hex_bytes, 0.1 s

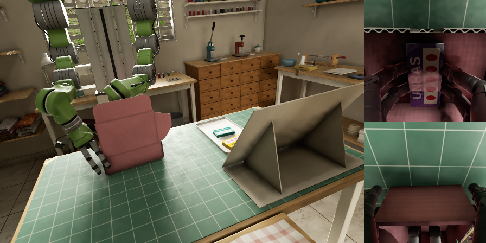R -341 412 647, 32 94 13, -39 1 92, 126, tips 19 -74 147, 18 74 146, -18 78 144, -18 -78 144. L -238 435 687, 0 100 0, 93 0 37, 46, tips 18 30 146, 18 -32 146, -18 -31 146, -18 31 146. Base. Camera 453, -4 41 91, 100 9 0

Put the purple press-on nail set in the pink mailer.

80080080080080080000080080080080080080080080080080080B7F2800800800800800800BD780084D80D80079980D80079980D80086780D800800800
